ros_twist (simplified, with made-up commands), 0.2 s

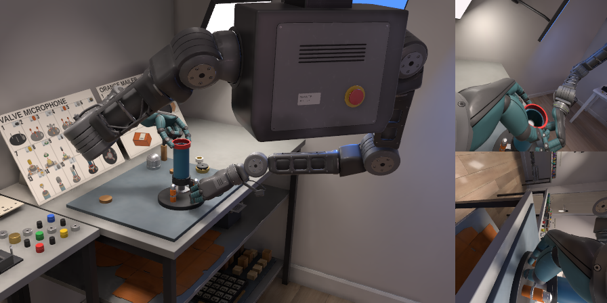R 358 168 37, 67 40 -62, -50 86 2, 5, tips 14 33 124, 15 60 126, 6 44 74, -10 40 66. L 426 204 207, -67 -38 -64, -49 87 0, 35, tips 15 -12 124, 15 -79 125, 6 -45 64, -10 -42 56. Base. Camera -975 498 738, 89 -28 -37, -29 -96 3

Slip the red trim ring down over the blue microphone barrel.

right_twist: {linear: {x: 0.000, y: 0.000, z: 0.000}, angular: {x: 0.00, y: 0.00, z: 0.00}}
right_gripper: {position: 0.005}
right_thumb: {thumb_x: 0.000, thumb_y: 0.000, thumb_z: 0.000}
right_index: {index_x: 0.000, index_y: 0.000, index_z: 0.000}
right_middle: {middle_x: 0.000, middle_y: 0.000, middle_z: 0.000}
right_ring: {ring_x: 0.000, ring_y: 0.000, ring_z: 0.000}
left_twist: {linear: {x: -0.001, y: 0.001, z: -0.086}, angular: {x: 0.00, y: 0.00, z: 0.00}}
left_gripper: {position: 0.020}
left_thumb: {thumb_x: 0.000, thumb_y: 0.000, thumb_z: 0.000}
left_index: {index_x: 0.000, index_y: 0.000, index_z: 0.000}
left_middle: {middle_x: 0.000, middle_y: 0.000, middle_z: 0.000}
left_ring: {ring_x: 0.000, ring_y: 0.000, ring_z: 0.000}
cmd_vel: {linear: {x: 0.000, y: 0.000}, angular: {z: 0.00}}
